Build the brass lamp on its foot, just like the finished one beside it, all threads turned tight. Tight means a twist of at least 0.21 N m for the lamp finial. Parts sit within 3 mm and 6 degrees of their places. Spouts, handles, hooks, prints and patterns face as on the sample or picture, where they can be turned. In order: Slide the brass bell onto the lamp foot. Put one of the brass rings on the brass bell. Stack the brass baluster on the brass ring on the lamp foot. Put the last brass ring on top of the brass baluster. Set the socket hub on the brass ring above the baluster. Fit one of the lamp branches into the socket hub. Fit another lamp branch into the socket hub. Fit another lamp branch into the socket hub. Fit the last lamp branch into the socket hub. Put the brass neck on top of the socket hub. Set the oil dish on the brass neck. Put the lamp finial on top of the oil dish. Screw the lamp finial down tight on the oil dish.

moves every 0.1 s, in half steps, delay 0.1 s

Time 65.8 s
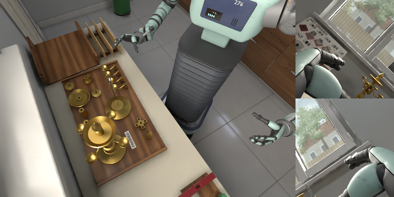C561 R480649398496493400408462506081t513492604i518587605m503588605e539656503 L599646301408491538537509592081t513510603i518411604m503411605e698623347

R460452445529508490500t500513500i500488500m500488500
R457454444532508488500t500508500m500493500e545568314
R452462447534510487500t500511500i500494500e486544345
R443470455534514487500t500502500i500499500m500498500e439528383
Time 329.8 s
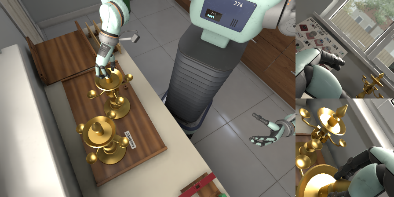C561 R467631347501600500440500420025t512514605i521546606m506557605e469561436 L599646301408491538537509592081t513510603i518411604m503411605e697616342

R500498504500538500500t501513498i498495497m499494498
R500498504500536500500t502522494i497491495m499489496
R500498504500536500500t502526491i497488494m499486494e517482466
R500496507500536500500t502520493m499486494
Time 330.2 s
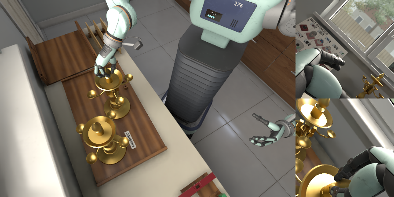C561 R467631347501600500420500440008t515528602i518541603m505557605e472558430 L599647301408491538537509592081t513510603i518411604m503411605e697616342

R499496510500538500500t500516494i498491496m499483493
R497498511500534500500t500514495i499491497m499484494
R499498510501522502500
Rt500514494i498490496m499484494
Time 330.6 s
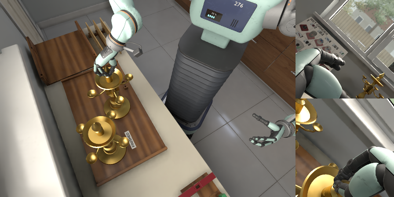C561 R467631347500600500409500458001t515533601i520539604m505555605e474555425 L599647301408491538537509592081t513510603i518411604m503411605e697616342

R502498511502502499500t500515494m499483494
Ri495490496
Rt501516493i497488494m499483493
R500496504500500500500i497487494m499482493
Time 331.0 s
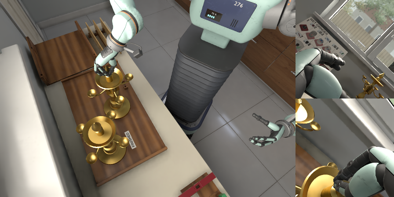C561 R467631347500600500408500460001t515534602i519539605m506554606e475555424 L599647301408491538537509592081t513510603i518411604m503411605e697616342

Rt501517493
hold
Rt501517492i495487493m498483492
R502498511t501518492m497482492
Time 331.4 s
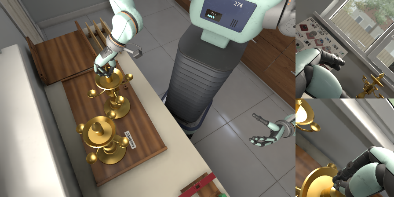C561 R467630346500600500408500460000t515534602i520539605m507552606e475555423 L599647301408491538537509592081t513510603i518411604m503411605e697616342

Rt501517492i495488494m497483492
Rt500506498i499498499m499492496
Rt501485503i502515502m503509500
Rt500474505i502528503m501516501
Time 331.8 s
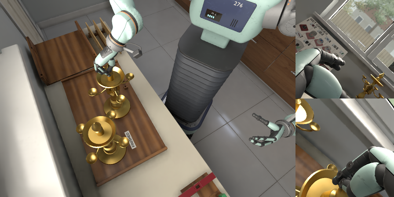C561 R467630347499600500408500460000t513541599i521541605m504548605e475555424 L599647301408491538537509592081t513510603i518411604m503411605e697616342

Rt499470505i500523502m501517501
Rt497472503i499515500m501511499
Rt499488500m501507499
Rt500499500i499501499m500501500
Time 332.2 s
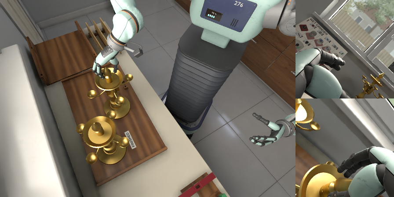C561 R467630347500600500408500460042t512510604i521563606m505566605e475555424 L600646301408491538537509592081t513510603i518411604m503411605e697616342

Rt500504500m500498500
Rt500504500m500497500
Rm500498500
hold
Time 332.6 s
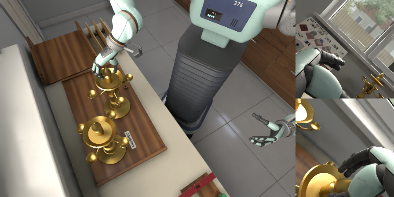C561 R467630347500600501408500460037t513514604i520563606m505565605e475555424 L599647301408491538537509592081t513510603i518411604m503411605e697616342

hold
hold
R500500504499482498500
R500502504499460498500
R499500505500440500500
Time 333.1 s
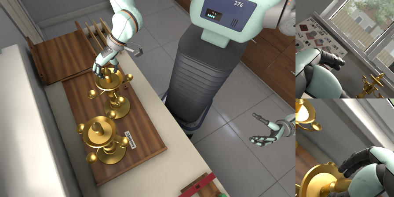C561 R467631347500600500411500455037t513514604i520563606m505564605e474556425 L599647301408491538537509592081t513510603i518411604m503411605e697616342

R499498505500424500500
R500498504499416498500
R499498503499416498500
R499496503497432499500
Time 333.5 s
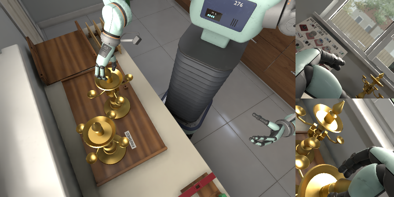C561 R467631348500600501453501412037t513514604i520563606m505564605e467564439 L599646301408491538537509592081t513510603i518411604m503411605e697616342

R498496501497452499500
R501498502500474500500
Re501498497
Rt500501500
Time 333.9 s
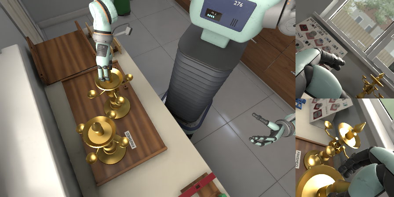C561 R467631347500600501482501402037t513514604i520563606m505564605e466566441 L599646301408491538537509592081t513510603i518411604m503411605e697616342

R501496502
Rt500502500i500496499m500497500
Rt500504500i500494500m500495500
R499496503t500501500
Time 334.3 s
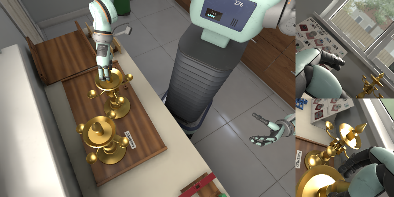C561 R467631347500600501482501402035t513515604i520561605m505563605e466565441 L599646301408491538537509592081t513510603i518411604m503411605e697616342

Rt500499500i500496500m500495500
Ri500494500m500495500
Ri500494500m500495500
R501498502500502500500i500495500m500495500
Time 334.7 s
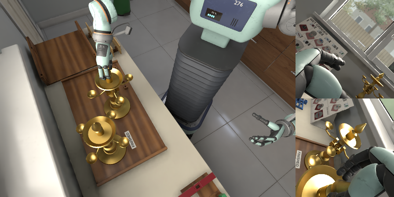C561 R467631347500600501482501402028t513514604i520554606m505556605e466565441 L599646301408491538537509592081t513510603i518411604m503411605e697616342

R501498502500514500500i500494500m500495500
R499498503500528500500i500494500m500495500
R500496504500536500500i500494500m500499500
R502496503500538500500i500494499m500500499
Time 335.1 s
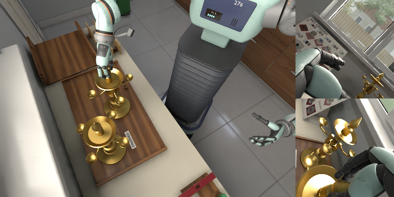C561 R467631347500600501468501405024t513514604i520548606m506553606e467564440 L599646301408491538537509592081t513510603i518411604m503411605e697616342

R500498504498536501500t500506500i499497499m500496498
R498498504498536501500t501516497i498494497m499490496
R499496503500536500500t502525493i497491495m499485494e512482474
R500496504500538500500t502524492i498490495m499484493
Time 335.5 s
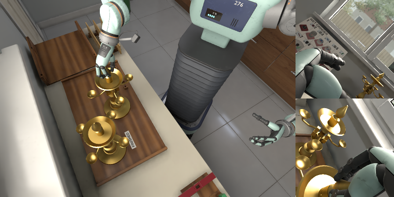C561 R467631347500600500440500420013t514523603i519542604m506553606e469560435 L599647301408491538537509592081t513510603i518411604m503411605e697616342

R500496507500538500500i498490496m499482492
R498498508500536500500t499516495m498482493
R499498510500536500500t499515495i498492498m497481493
R500498512502538499500i497491497m497481492
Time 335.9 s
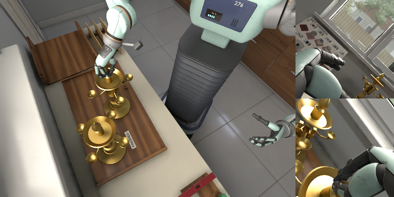C561 R467631346500600500423500437002t516531601i519539603m506552606e471558431 L599647301408491538537509592081t513510603i518411604m503411605e697616342

R500498512502538499500t500515494i496489496m499481492
R501500509502534499500t500516493i494489495m498482492
R502500508500522500500t500516493m497482492
Rt502515493i494489494
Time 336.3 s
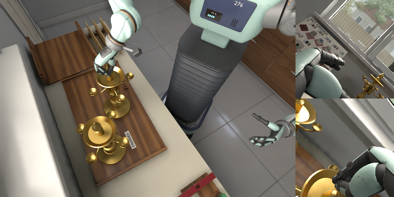C561 R467631347500600500409500460000t512536601i519538604m504541604e475555424 L599647301408491538537509592081t513510603i518411604m503411605e697616342

Rt503515493i495489494
R502500511502500499500m499487493
Ri495491495
R500496504500500500500t503514494m499486493
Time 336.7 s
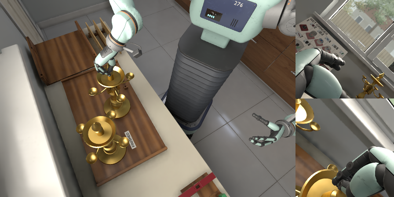C561 R467631347500600500408500460000t512538600i520536603m505542605e475555424 L599647301408491538537509592081t513510603i518411604m503411605e697616342

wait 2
Rt503514493m498485491
hold
Rt503513494i496492496m498486492
Rt502503498i499501499m499496496
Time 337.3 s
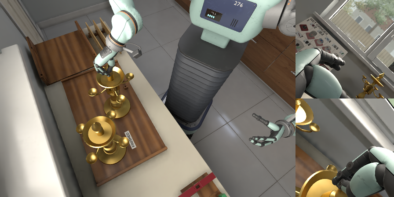C561 R466630346499600500408499460000t512538601i520536603m506542606e475555424 L599647301408491538537509592081t513510603i518411604m503411605e697616342

Rt500486502i502515502m501513500
Rt499476503i502527503m500517500
Rt499475504i501519501m499519500
Rt497479502i500515499m498513497
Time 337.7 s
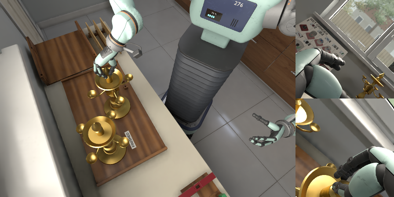C561 R467630346499600500408499460019t514525603i522554607m507558607e475555424 L599647301408491538537509592081t513510603i518411604m503411605e697616342

Rt499492501i499506499m498510498
Rt500499500i499503499m500502499
Rt501503500m500497500
Rm500496501
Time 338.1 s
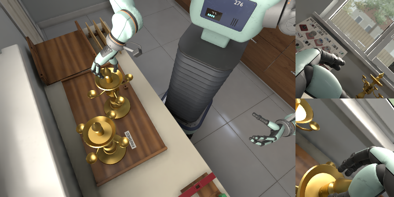C561 R467630347500600500408500460038t512514604i521563605m505566605e475555424 L599646301408491538537509592081t513510603i518411604m503411605e697616342

hold
hold
hold
hold
R500500504502482499500
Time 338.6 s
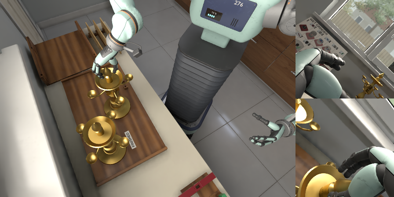C561 R467630347500600500408500460036t513515604i521563605m505564605e475555424 L599646301408491538537509592081t513510603i518411604m503411605e697616342

R503502505502460499500
R501500506499440498500
R499498505499424498500
R499498505499416498500
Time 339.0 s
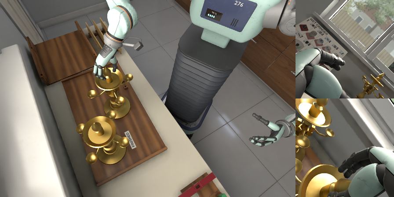C561 R467631347501600501427501431036t513515604i521563605m505564605e471558430 L599647301408491538537509592081t513510603i518411604m503411605e697616342

R499498503497416499500
R501498502497432499500
R500496500498452501500e494512513
R500496500500474500500
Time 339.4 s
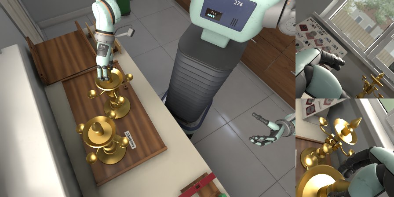C561 R467631347500600500478500402036t513515604i521563605m505564605e466565441 L599646301408491538537509592081t513510603i518411604m503411605e697616342

hold
Rt499501500
hold
Rt498499500i499503500m500502500
R497498507t498498500
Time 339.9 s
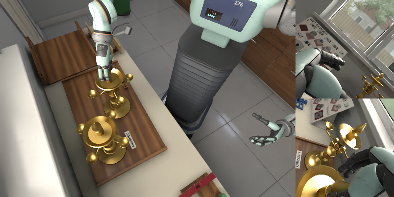C561 R467631347500600501482501402037t514514604i520564605m505564605e466565441 L599646301408491538537509592081t513510603i518411604m503411605e697616342

R495500510
R495500510i500501500
R496498509498502501500
R499498505498512501500t501500500
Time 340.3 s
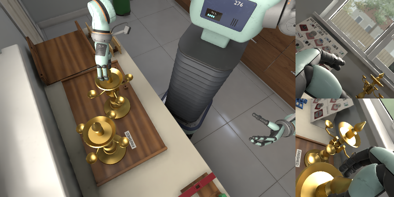C561 R466631349500600500481500402041t512512604i520566605m505566605e466566442 L599646301408491538537509592081t513510603i518411604m503411605e697616342

R499498503500522500500
R501498502502530499500
R503496501500534500500
R501496502500536500500
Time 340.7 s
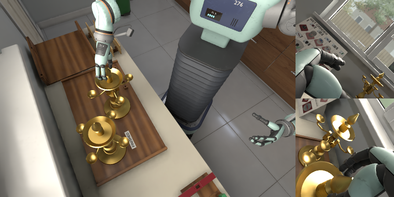C561 R466631349500600500464501407041t513512604i520566605m505566605e467564441 L599646301408491538537509592081t513510603i518411604m503411605e697616342

R499496503500536500500
R500498504500534500500
R499498503499528503500
R501496502501516502500
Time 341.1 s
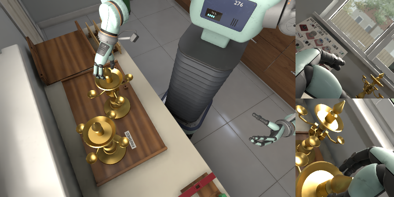C561 R466631349500600500441500419041t513512604i520566605m505566605e468562438 L599646301408491538537509592081t513510603i518411604m503411605e697616342

R501496502
hold
hold
R499496505497500499500t500503500i500497500m500497500
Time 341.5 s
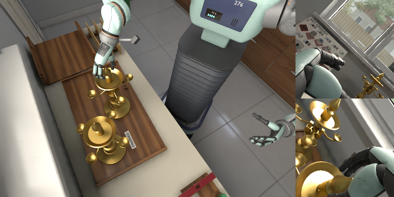C561 R466631349500600501438501422041t513512604i520566605m505566605e469561436 L599646301408491538537509592081t513510603i518411604m503411605e697616342

Rt500505500i500495500m500495500
R500496504t500505500m500495500
Rt500505500i500495500m500495500
Rt500504500i500495500m500495500
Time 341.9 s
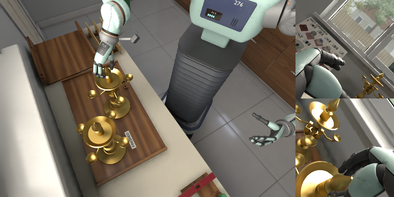C561 R466631349500600500437500422031t513517605i520561605m505561605e468561437 L599646301408491538537509592081t513510603i518411604m503411605e697616342

Rt500504500i500495500m500495500
Rt500504500i500495500m500495500
R499498503500502500500t500499500i500495500m500499500
R500498504500514500500t500509498i500496499m500495498e506490487
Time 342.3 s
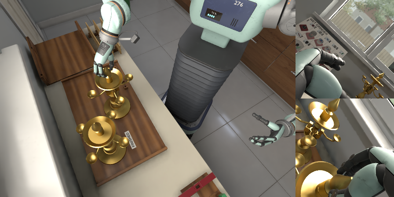C561 R466631349500600500437500422025t513519605i520557606m505557606e468561437 L599646301408491538537509592081t513510603i518411604m503411605e697616342

R500498504500528500500t501520494i499492497m500491496
R502498503500536500500t502525492i498489496m500488495
R502498503500538500500t503521494i498491497m500490496
R499498503500536500500t505522493i498490497m499488495
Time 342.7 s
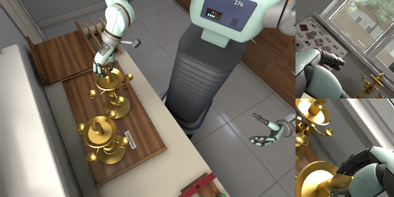C561 R466631349500600500420500440022t509522604i520555605m506557605e471558432 L599647301408491538537509592081t513510603i518411604m503411605e697616342

R498496504500536500500t507525491i498489496m499486494
R499496505500538500500t509525491
R500496504500538500500
R499496505500538500500t511524491
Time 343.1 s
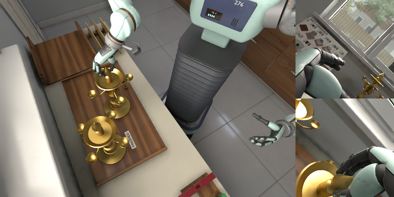C561 R466631349500600500408500461021t507522604i521555605m506557605e473557427 L599647301408491538537509592081t513510603i518411604m503411605e697616342

R499496505500538500500
R499496505500538500500t513524491m499485494
R500496507500536500500
R500496507500522500500
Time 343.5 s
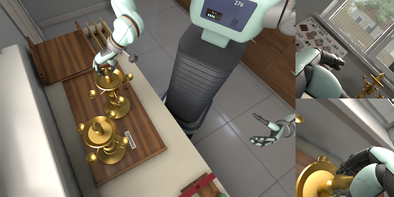C561 R466631349500600500400500490021t507523603i521554604m506558605e478554418 L599647301408491538537509592081t513510603i518411604m503411605e697616342

Rt514524491i497489497m498484493
hold
Rt516524491
R500496504500500500500
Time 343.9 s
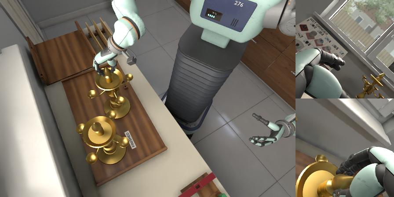C561 R466631349500600500400500493021t508523604i521555605m505558605e479553418 L599647301408491538537509592081t513510603i518411604m503411605e697616342

hold
Ri497487495m500486494
hold
Rt512522492i497489496m500489495
R501496502t505509498i499495499m500495498
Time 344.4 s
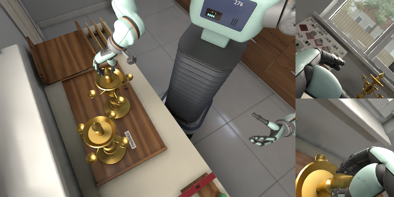C561 R466631349500600500400500492021t511522604i521555605m504557605e479554418 L599646301408491538537509592081t513510603i518411604m503411605e697616342

Rt500499500i500500501m500501500
Rt500499500i500501500
Rt500498500i500502500m500501500
Rt500498500i500502500m500501500
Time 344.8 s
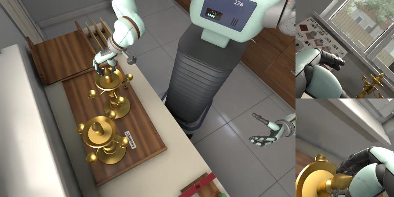C561 R466631349500600500400500492026t510520604i521558605m504559605e479554418 L599646301408491538537509592081t513510603i518411604m503411605e697616342

Rt501496500i500505500m500504500
Rt501494500i499507500m500507500
Rt502495501m501507500
Ri499503500m501502500
Rt501499500
